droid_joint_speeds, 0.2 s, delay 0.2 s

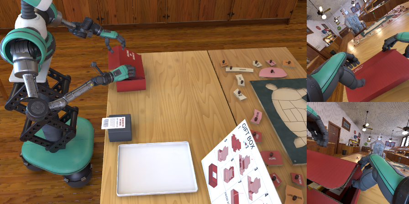R joints 16 54 -30 119 14 -15 65, 529 -120 923, 45 61 -65, 80 5 59, 41, tips 13 19 124, 21 74 125, 4 77 125, -13 70 121, -27 72 110. L joints 49 26 -50 129 10 -96 57, 477 24 993, 29 -9 -95, -95 5 -30, 52, tips 15 -14 124, 21 -80 125, 4 -80 125, -13 -80 122, -27 -83 109. Torso joints 246. Base. Camera 518 -1470 1892, 8 74 -66, 99 -12 -1

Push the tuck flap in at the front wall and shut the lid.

[1.37, 0.69, -1.05, -0.15, 2.02, -0.24, -0.71, 0.56, 0.000, 0.000, 0.000, 0.001, 0.007, 0.002, 0.000, 0.000, 0.000, 0.000, 0.013, 0.000, 0.000, 0.015, 0.000, -0.02, 0.00, -0.10, -0.03, -0.08, 0.03, 0.06, 0.46, 0.000, 0.000, 0.000, 0.000, 0.000, 0.000, 0.000, 0.000, 0.000, 0.000, 0.000, 0.000, 0.000, 0.000, 0.000, -0.001, 0.000, 0.000, 0.00]
